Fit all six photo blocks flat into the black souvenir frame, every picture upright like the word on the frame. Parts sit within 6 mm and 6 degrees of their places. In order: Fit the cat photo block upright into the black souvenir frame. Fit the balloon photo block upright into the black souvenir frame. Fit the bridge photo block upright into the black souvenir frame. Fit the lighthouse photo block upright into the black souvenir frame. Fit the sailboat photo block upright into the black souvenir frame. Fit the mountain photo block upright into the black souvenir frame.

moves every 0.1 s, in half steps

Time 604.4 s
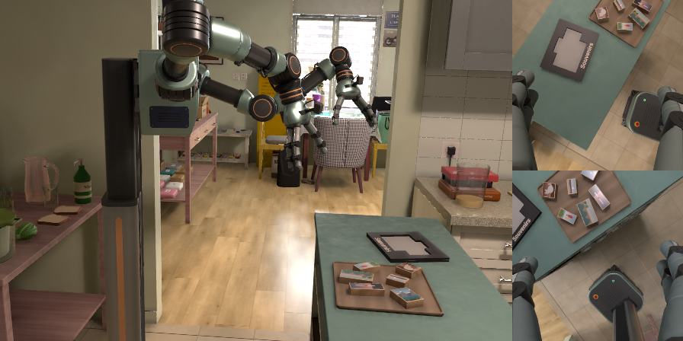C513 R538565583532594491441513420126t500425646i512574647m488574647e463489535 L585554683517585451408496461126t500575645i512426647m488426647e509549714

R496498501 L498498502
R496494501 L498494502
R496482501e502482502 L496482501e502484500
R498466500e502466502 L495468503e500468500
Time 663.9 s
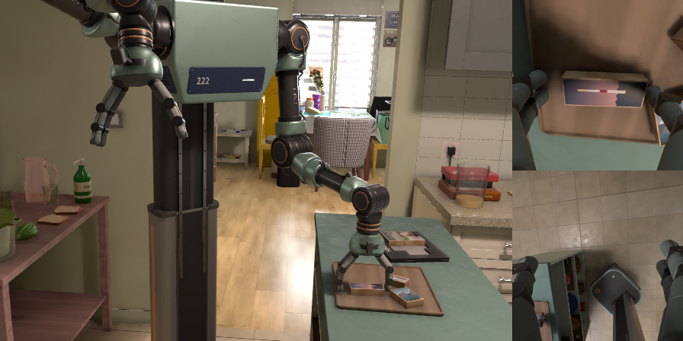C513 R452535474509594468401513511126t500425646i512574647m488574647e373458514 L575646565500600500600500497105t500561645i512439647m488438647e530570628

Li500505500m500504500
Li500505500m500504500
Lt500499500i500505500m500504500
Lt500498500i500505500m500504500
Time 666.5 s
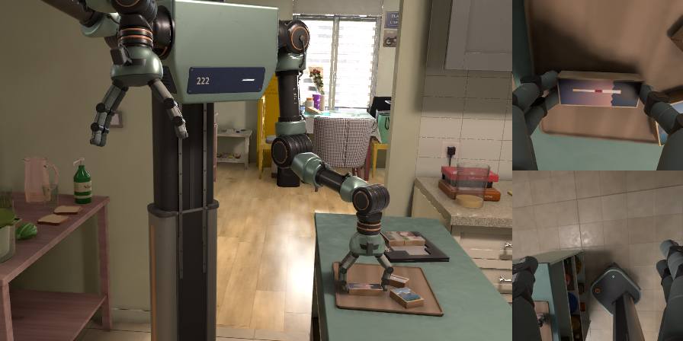C513 R452535474509594468401513511126t500425646i512574647m488574647e373458514 L576646565500600500600500497083t500552645i512452646m488453647e530570628

hold
L502488502
L501474504500498500500
L506460511497490495500
L511456520496482491500
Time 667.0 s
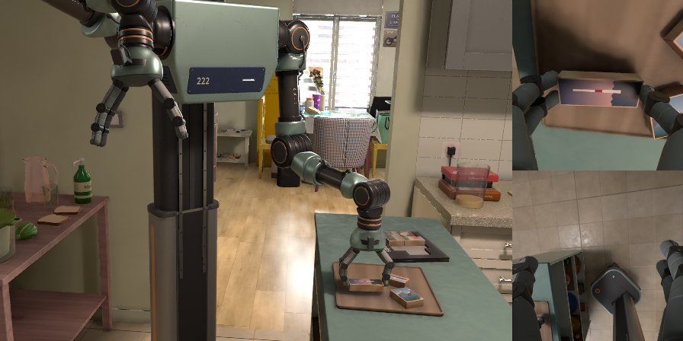C513 R452535474508594468401513511126t500425646i512574647m488574647e373458514 L576642565501600499600499499083t500552645i512453646m488453647e529570629

L515464527492472486500
L519478532490468486500
L520488534489464484500
L521490532487464483500
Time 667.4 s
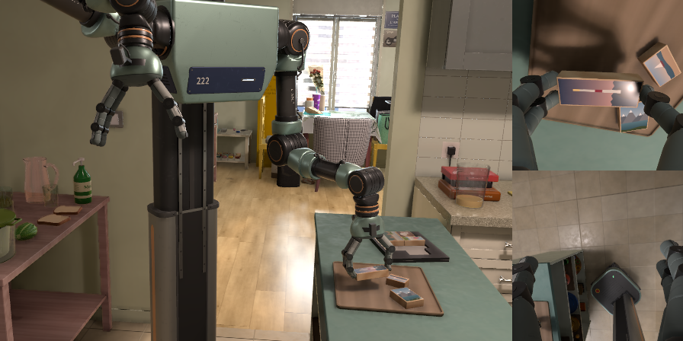C513 R452535474509594468401513511126t500425646i512574647m488574647e373458514 L580636571512599495597490521083t500552645i512453646m488453647e527570638

L521490532486464485500
L521490532484466485500
L521490532484466485500
L520490534482464487500
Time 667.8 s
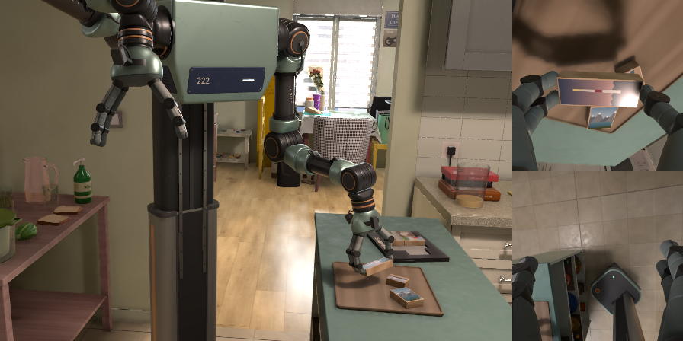C513 R452535474509594468401513511126t500425646i512574647m488574647e373458514 L584635577524596489587483546083t500552645i512453646m488453647e524569648

L520488534482466487500
L522490535480466486500
L521490532480468486500
L520490534480468488500
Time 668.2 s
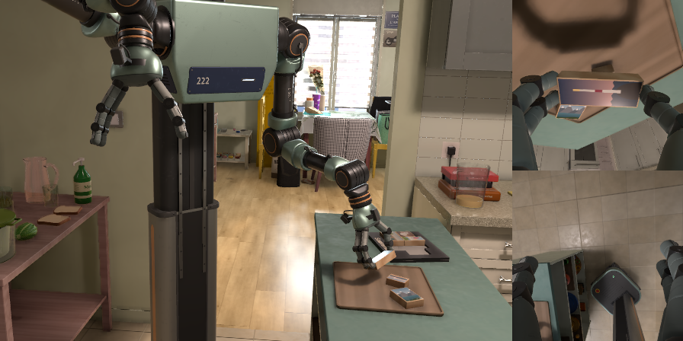C513 R452535474509594468401513511126t500425646i512574647m488574647e373458514 L589632583537592484572483567083t500552645i512453646m488453647e523567658

L520490534478468488500
L521490532476468489500
L521490532476468489500
L520490534474468489500
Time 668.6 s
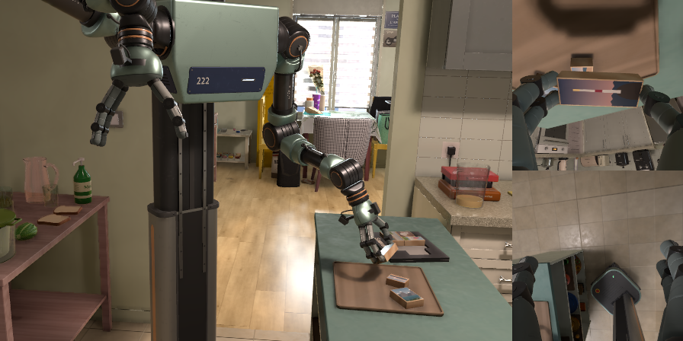C513 R452535474509594468401513511126t500425646i512574647m488574647e373457514 L593630589548585479554491584083t500552645i512453646m488453647e524563667

L520492534474470489500
L518492534473472491500
L520490534471472491500
L520490534471472491500
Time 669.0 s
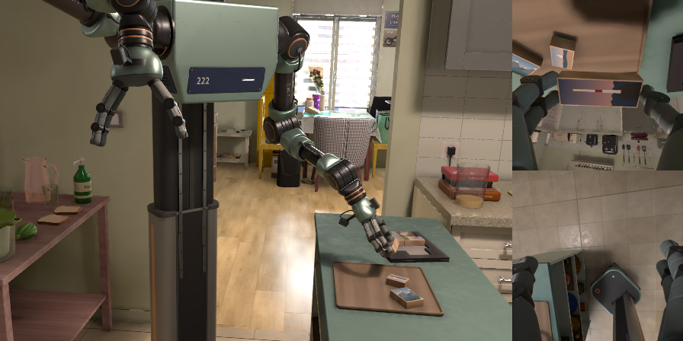C513 R452535474509594468401513511126t500425646i512574647m488574647e373457514 L598629596558577474535505594083t500552645i512453646m488453647e524559675

L522492535471470493500
L522494535472468497500
L524496537475466502500
L526498537479466504500
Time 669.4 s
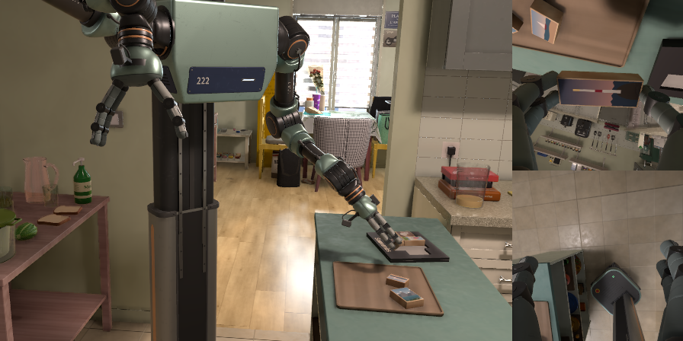C513 R452535474509594468401513511126t500425646i512574647m488574647e373457514 L603627603566571474514522596083t500552645i512453646m488453647e527555681

L528498538480464507500
L528500538480464509500
L524502537481468513500
L524504535482470519500
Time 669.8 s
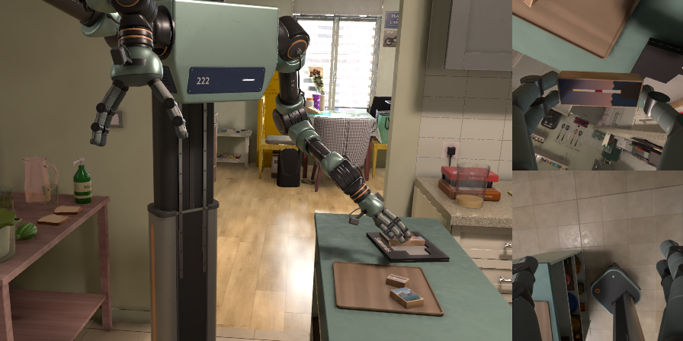C513 R452535474509594468401513511126t500425646i512574647m488574647e373457514 L608628610567572480489536593083t500552645i512453646m488453647e533552684

L524506533482472523500
L525506531483472525500
L523506533485472526500
L523506531485470526500
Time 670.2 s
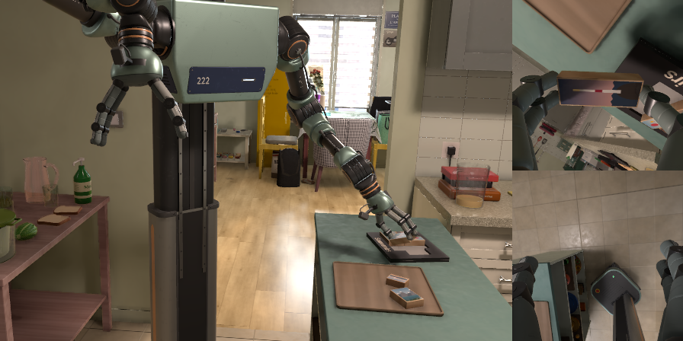C513 R452535474509594468401513511126t500425646i512574647m488574647e373458514 L613629616557580484465542584083t500552645i512453646m488453647e545546688

L523506533485470526500
L523504531487470524500
L523506533489470524500
L523506531489468524500
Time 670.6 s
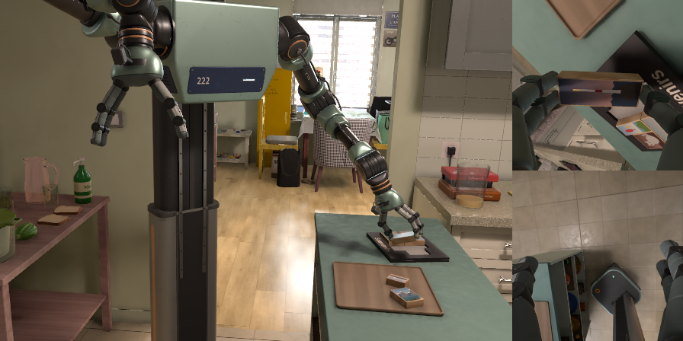C513 R452535474509594468401513511126t500425646i512574647m488574647e373458514 L617631623546588487441541569083t500552645i512453646m488453647e556539689

L523506531490468523500
L523506531492466523500
L523506531492466523500
L523504531494468523500
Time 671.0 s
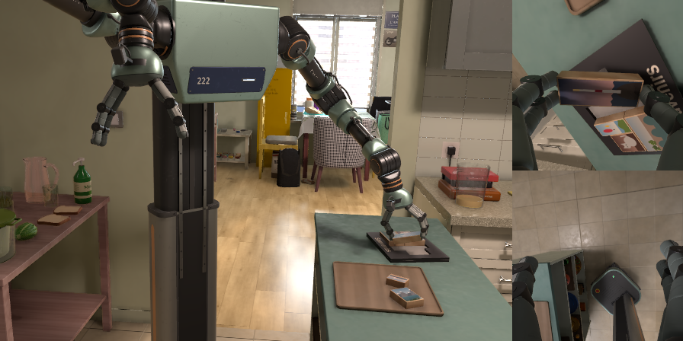C513 R452535474508594468401513511126t500425646i512574647m488574647e373458514 L622633629533594490420534550083t500552645i512453646m488453647e564534688

L523506533494466521500
L523506531496466522500
L523506531498466522500
L523506531498466520500
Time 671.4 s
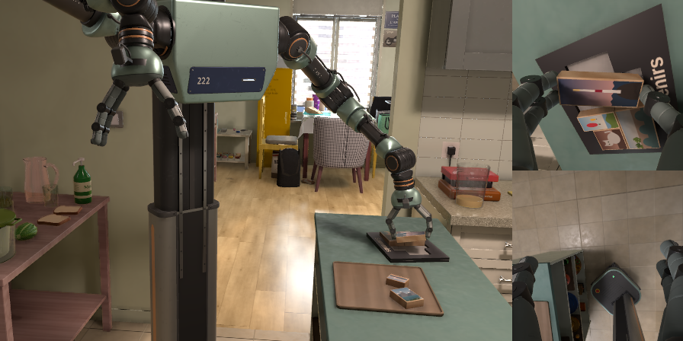C513 R452535474508594468401513511126t500425646i512574647m488574647e373457514 L627635635520598494406521528083t500552645i512453646m488453647e568533685

L521506530500464520500
L521506530500464520500
L523506533502464521500
L523508531503466517500
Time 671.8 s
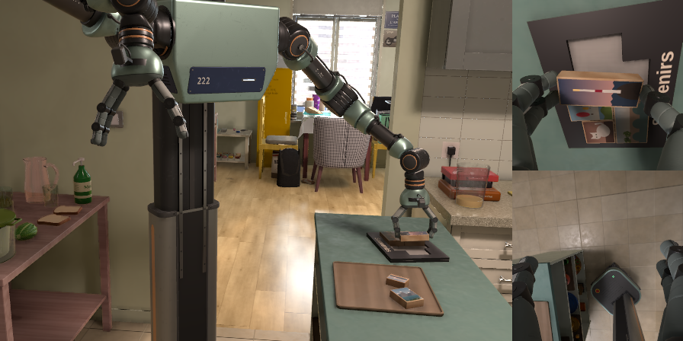C513 R452534474508594468401513511126t500425646i512574647m488574647e373458514 L631636641507600498400507504083t500552645i512453646m488453647e571536680

L518514524504474513500
L509516516502484509500
L502510509501492504500
hold
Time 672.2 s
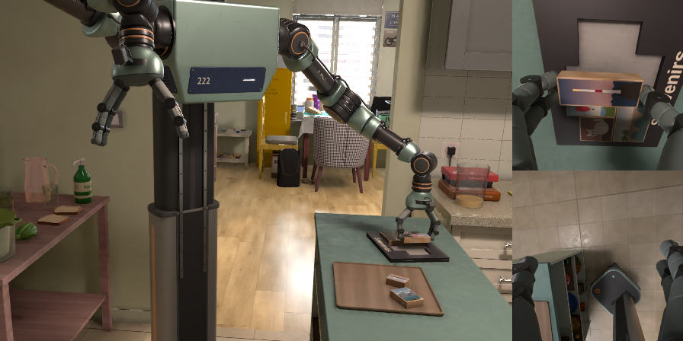C513 R452535474508594468401513511126t500425646i512574647m488574647e373458514 L634639645499600499401499490083t500552645i512453646m488453647e572540674

hold
hold
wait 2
L498498500
hold
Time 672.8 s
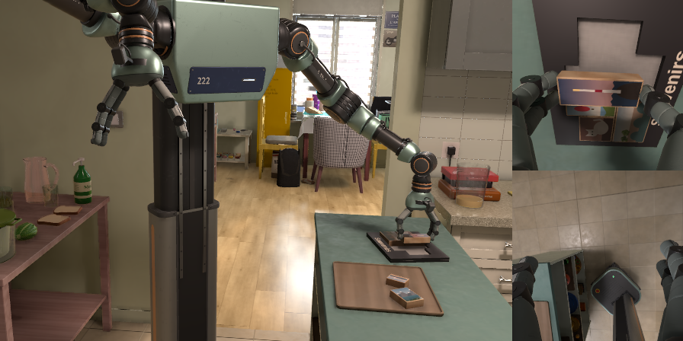C513 R452534474508594468401513511126t500425646i512574647m488574647e373458514 L634639645499600500401499490083t500552645i512453646m488453647e572540674

hold
hold
L498498500
L496500497
L496502497
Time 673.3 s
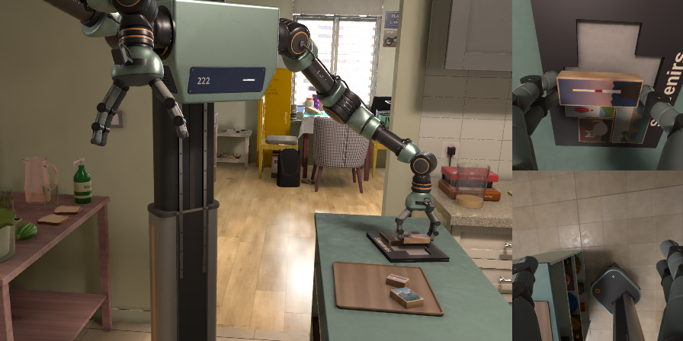C513 R452534474508594468401513511126t500425646i512574647m488574647e373458514 L633640644499600500401499490083t500552645i512453646m488453647e572540674

L498506500
L498508502
L498510502
L497510504
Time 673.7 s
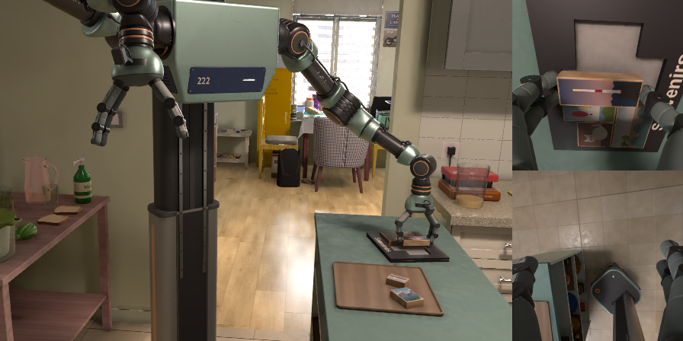C513 R452534474508594468401513511126t500425646i512574647m488574647e373458514 L633642644499600500401499490083t500552645i512453646m488453647e572542673

L499508506
L499508506
L497508504
L498510502
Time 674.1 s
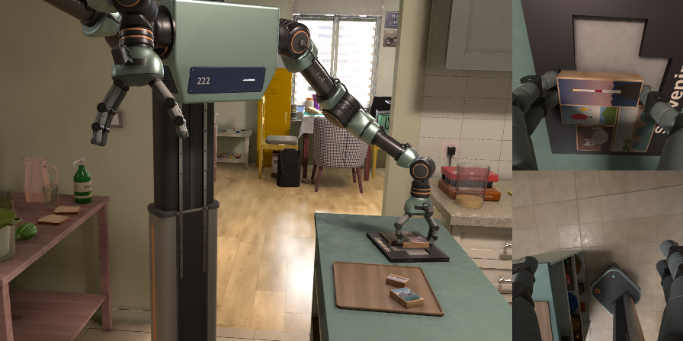C513 R452534474508594468401513511126t500425646i512574647m488574647e373458514 L633644645499600500401499490083t500552645i512453646m488453647e571543671

L500508502
L502508502
hold
hold
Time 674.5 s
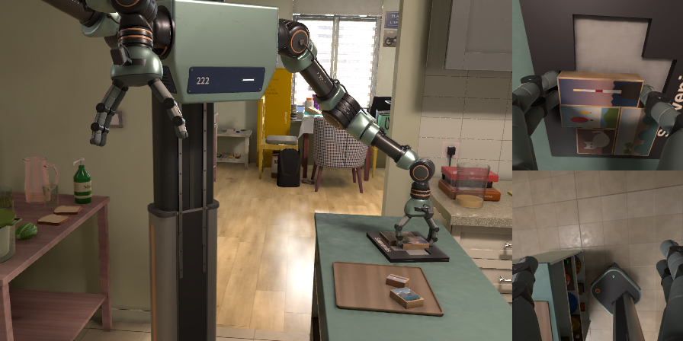C513 R451535474509594468401513511126t500425646i512574647m488574647e373458514 L634645645500600500401500490083t500553645i512453647m488453647e571544670

L500498502
hold
hold
hold
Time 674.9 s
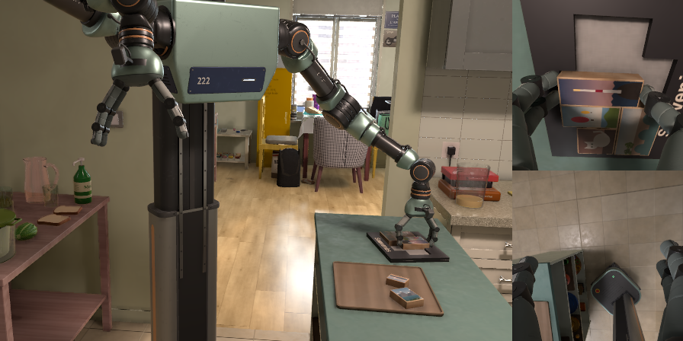C513 R452535474508594468401513511126t500425646i512574647m488574647e373457514 L634645645500600500401500490083t500553645i512453647m488453647e571544670

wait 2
L498500502t500493500i500506500m500506500
Lt500499500i500501500m500501500
Lt500501500i500499500m500499500
Lt500502500i500497500m500497500
Lt500503500i500496500m500496500
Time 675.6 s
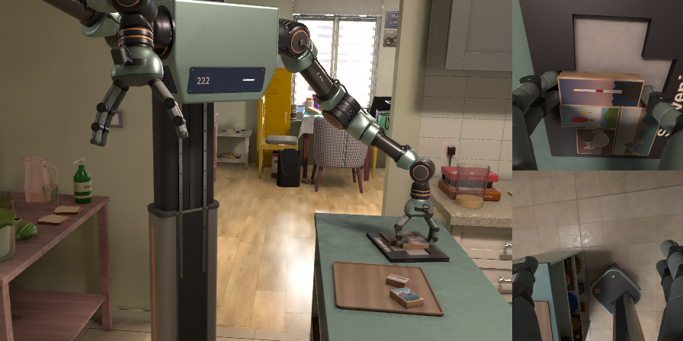C513 R452535474509594468401513511126t500425646i512574647m488574647e373458514 L634645645500600500401500490086t500555645i512451647m488452647e571544670

Lt500506500i500492500m500491500
Lt500507500i500490500m500487500
Lt500503500i500493500m500487499
Lm500490499
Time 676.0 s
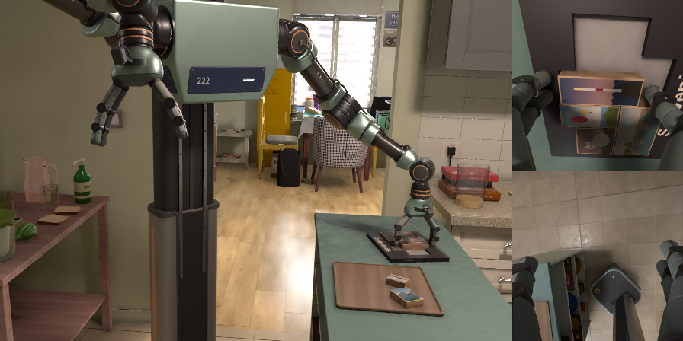C513 R452535474509594468401513511126t500425646i512574647m488574647e373458514 L634645645500600500401500490103t500561645i512442647m488441647e571544670

Lm500497500
Lm500502500
Li500498500m500504500
L500494500
L500482500
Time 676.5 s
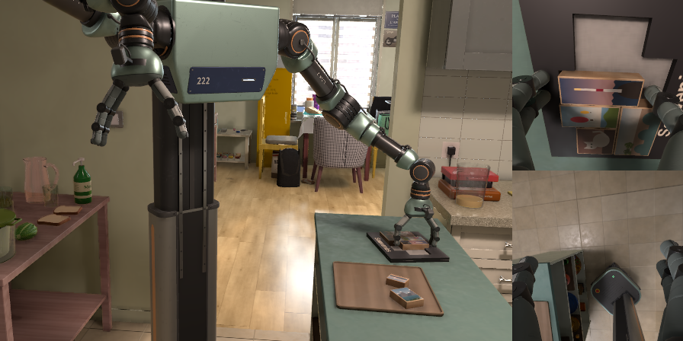C513 R452535474508594468401513511126t500425646i512574647m488574647e373458514 L634645645500600500401500490103t500560645i512441647m488440646e571544670

L500470502
L498462502
L498468502i500501500
L496480501
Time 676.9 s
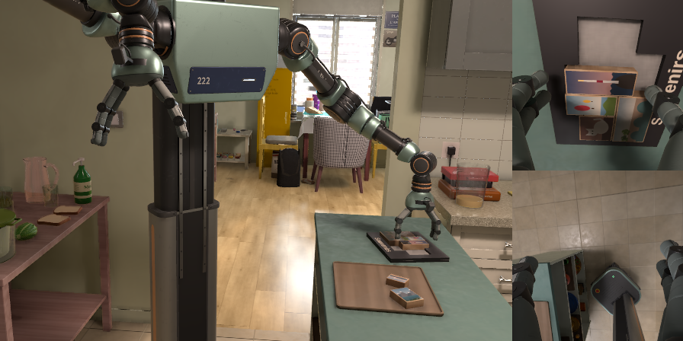C513 R452534474508594468401513511126t500425646i512574647m488574647e373458514 L634639645500600500401500490103t500561645i512441647m488440646e572539675

L498494502
hold
hold
hold
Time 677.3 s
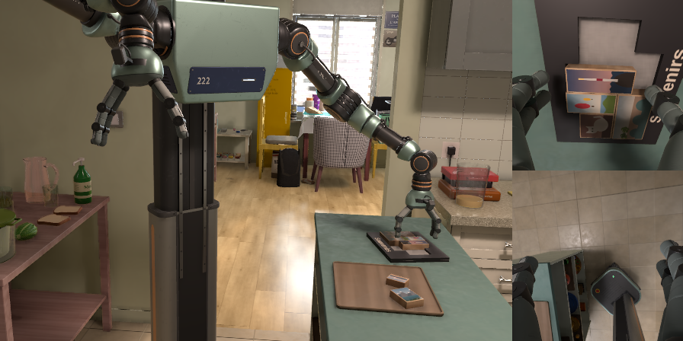C513 R452535474508594468401513511126t500425646i512574647m488574647e373457514 L634638645499600500401499490103t500561645i512441647m488440646e573539675

hold
L496498501
hold
L498498502
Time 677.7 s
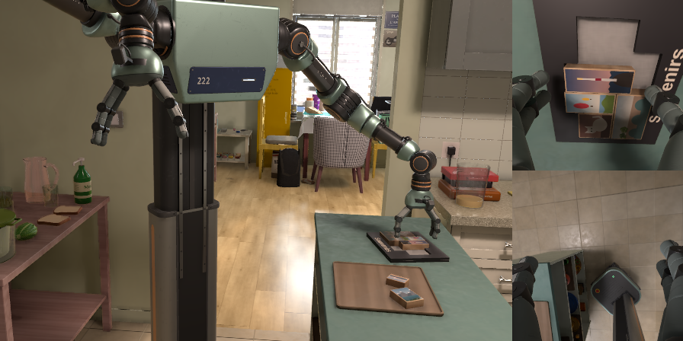C513 R452534474508594468401513511126t500425646i512574647m488574647e373458514 L633638645499600500401499490103t500561645i512441647m488440646e572539676

hold
hold
L494494491498498489500t500496501i500503500m500505501
L486488479497494481500t500488501i500512500m500513501
L473482469495490473500t500488500m500513500
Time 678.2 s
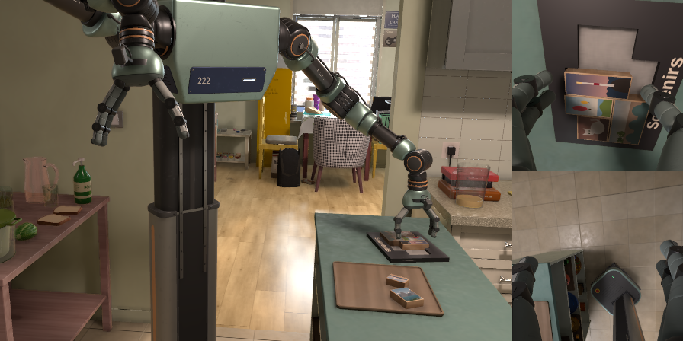C513 R452535474508594468401513511126t500425646i512574647m488574647e373458514 L632637642508600499401508487088t500554646i512448647m488448647e571537679

L471480460492486466500i500512500m500511500
L467480455488486463500t500496500i500512500m500511500
L468478453488486463500t500496500i500505500m500505500
L469480456488486465500t500494500i500505500m500505500
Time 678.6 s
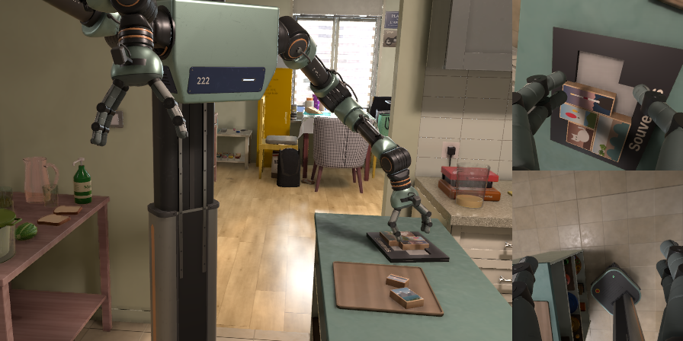C513 R452534474509594468401513511126t500425646i512574647m488574647e373457514 L626633633533594494408531477071t500547646i512459647m488459647e567533687

L470480454486486465500t500492500i500503500m500503500
L470480454484486463500t500501500i500504500m500503500
L469480456484486463500t500498500i500502500
L471480456484488465500t500497500i500502500m500502500
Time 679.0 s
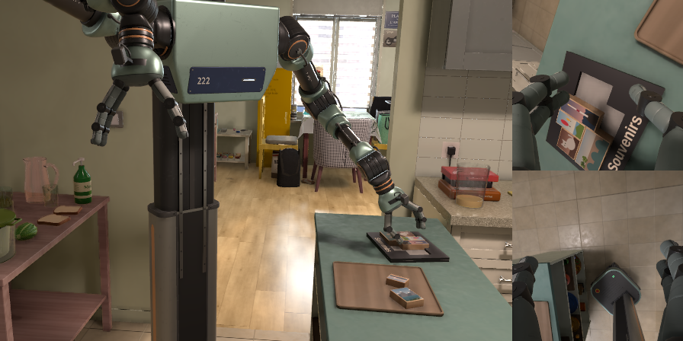C513 R452535474508594468401513511126t500425646i512574647m488574647e373457514 L621629623556582489421549464064t500543646i512462647m488461647e555539689

L471480456484488467500t500491499i500505499m500505499
L467482445478488474500t500499500i500501500m500501500
L463488436474488485500t500500499i500498500m500499500
L463498434477488504500t500502500
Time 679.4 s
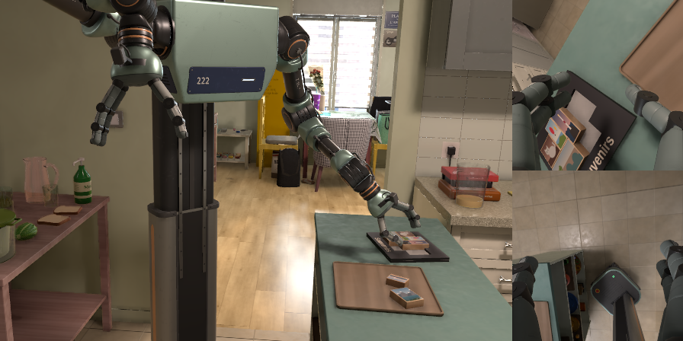C513 R451535474508594468401513511126t500425646i512574647m488574647e373457514 L615626611569571483432554450059t500539645i512463647m488463646e539550685

L467508437486488522500i500498500
L472514442494488533500
L477516449499488538500
L478516455501488539500
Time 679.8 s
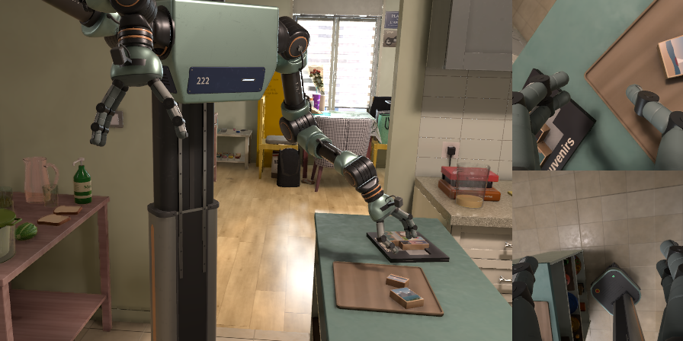C513 R452535474508594468401513511126t500425646i512574647m488574647e373457514 L609629600553584486427536441061t500540645i512462647m488462646e537558675

L478516455503488539500
L478518455505488540500
L478516453505488540500
L476516453505486538500
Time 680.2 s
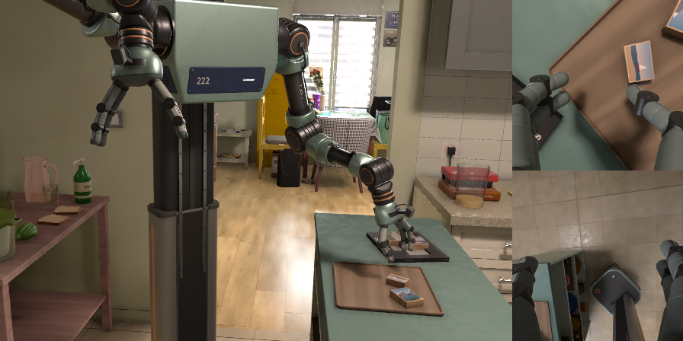C513 R452535474509594468401513511126t500425646i512574647m488574647e373457514 L604633590529595492426517435061t500540645i512462647m488462646e542563661

L478516455505486538500
L478518455507486538500
L480518456508486536500
L484520467507490526500
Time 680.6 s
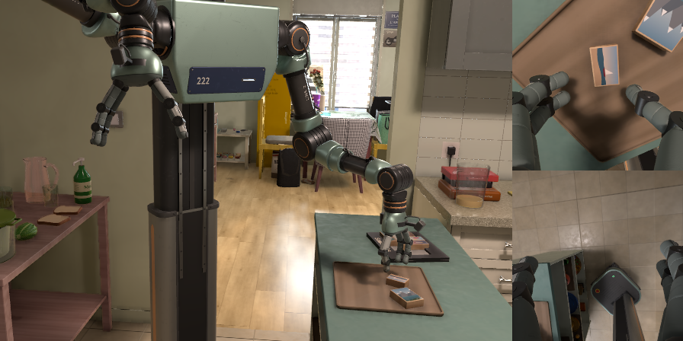C513 R452535474508594468401513511126t500425646i512574647m488574647e373458514 L599637581505600498430502429061t500540645i512462647m488462646e546566645

L491520482505494515500
L495512495
hold
L500498502498500500500
